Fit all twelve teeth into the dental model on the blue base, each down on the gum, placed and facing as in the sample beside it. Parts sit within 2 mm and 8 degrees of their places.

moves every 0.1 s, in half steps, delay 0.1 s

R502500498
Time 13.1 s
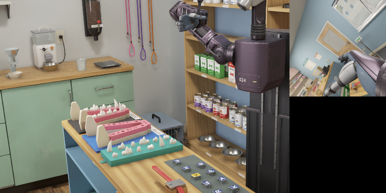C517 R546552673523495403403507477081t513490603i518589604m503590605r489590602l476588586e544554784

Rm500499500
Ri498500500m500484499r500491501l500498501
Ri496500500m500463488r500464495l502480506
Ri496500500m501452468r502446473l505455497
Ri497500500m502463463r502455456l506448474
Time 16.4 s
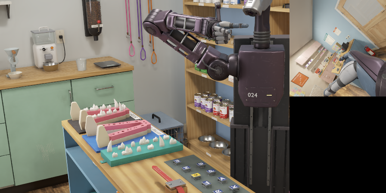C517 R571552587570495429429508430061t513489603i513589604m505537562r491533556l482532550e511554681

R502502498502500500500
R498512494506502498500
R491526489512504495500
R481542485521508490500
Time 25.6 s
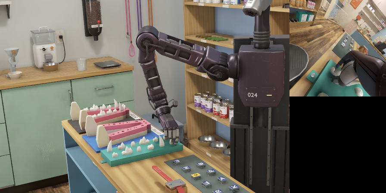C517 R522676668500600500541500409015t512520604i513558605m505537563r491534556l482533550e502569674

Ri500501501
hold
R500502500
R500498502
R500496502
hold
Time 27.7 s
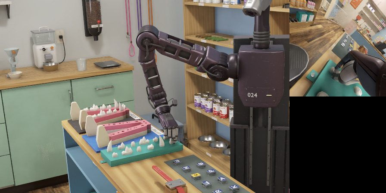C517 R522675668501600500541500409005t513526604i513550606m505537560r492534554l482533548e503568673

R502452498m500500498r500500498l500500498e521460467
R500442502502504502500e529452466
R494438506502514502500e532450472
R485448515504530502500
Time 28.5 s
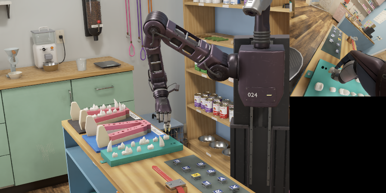C517 R517660673500600505512505401005t513526605i513549606m505537558r492534551l482533546e510555667

R457496541512578499500e500502502
R455496541510578497500e500502502
R455496543508580497500e500500502
R453496543506580496500
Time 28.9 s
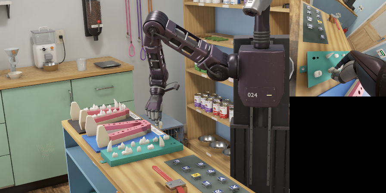C517 R507659683507599511454513412005t513526605i513549606m505537558r492534551l482533546e511555668

R455496543506580496500
R453498543504580498500
R455498543502578500500
R454498545502578500500
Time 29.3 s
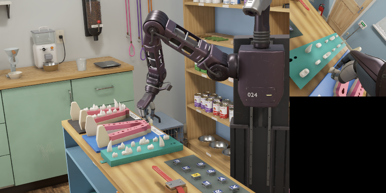C517 R497659691515599508415517450005t513526605i513549606m505537558r492534551l482533546e511554669

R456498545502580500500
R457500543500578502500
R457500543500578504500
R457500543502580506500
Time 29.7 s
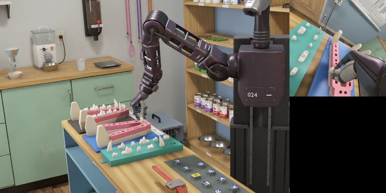C517 R490659699517599501402517494005t513526605i513549606m505537558r492534551l482533546e511554670

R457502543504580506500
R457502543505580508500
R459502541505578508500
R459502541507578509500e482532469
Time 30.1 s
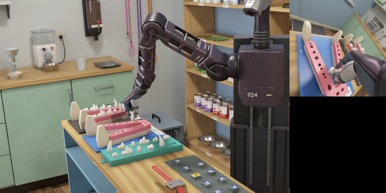C517 R479659709510599493416512552005t513526605i513549606m505537558r492534551l482533546e510556669

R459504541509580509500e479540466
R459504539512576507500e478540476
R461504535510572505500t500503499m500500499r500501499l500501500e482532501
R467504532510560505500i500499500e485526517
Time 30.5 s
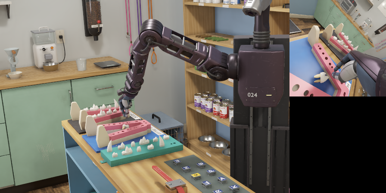C517 R470660716503600496453505588000t513530604i514545604m505537558r492534551l482533546e506562664

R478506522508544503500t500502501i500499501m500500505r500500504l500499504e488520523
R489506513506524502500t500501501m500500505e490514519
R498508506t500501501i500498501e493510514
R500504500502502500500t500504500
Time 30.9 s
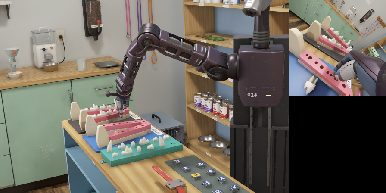C517 R466662721500600500478500598000t513532604i514544605m505537562r492534555l482532550e504566668

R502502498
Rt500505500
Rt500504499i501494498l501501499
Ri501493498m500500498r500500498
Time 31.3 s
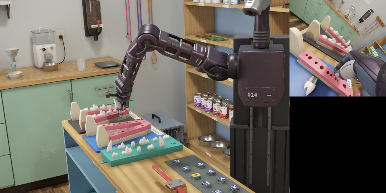C517 R466662721500600500479500598000t513534605i514544606m505537562r492534555l482532550e503567668

R500500496500492498500t500499499i500498499r500500499
R500502494502482494500t500489500i499511501m500500499
R499506490505466490500t500481500i498522501m500500501r500500501l500500501
R497508484505448486500t500481500i498525501m500500502
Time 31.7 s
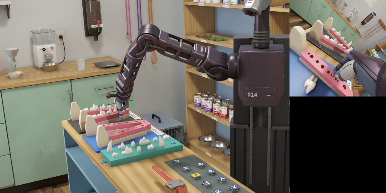C517 R466663720503600501471500596000t513529605i514545606m505537561r492534554l482533549e503567668

R496506480509434483500i499517499r500500501
R494502475511426481500i500508498
R496500474515424483500e496550421
R496498474515424485500e500554426
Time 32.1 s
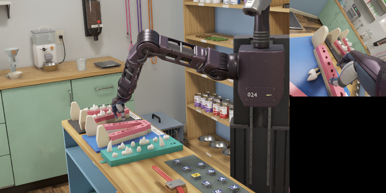C517 R465664717512599511432500573026t512513605i512566606m505537562r492534555l482533550e502571659

R498498476519424487500e501554438
R498502476519424489500e501542460
R498504476523424494500e500530480
R498506476522422496500e498514494
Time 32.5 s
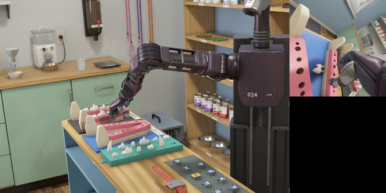C517 R464664713509595530405500530027t512512605i512567605m505537562r492534555l482533550e503581646

R500516478522426498500e493510514
R503528482520432502500e486512529
R503534486516446503500e485512533
R503528490512462503500e487508533
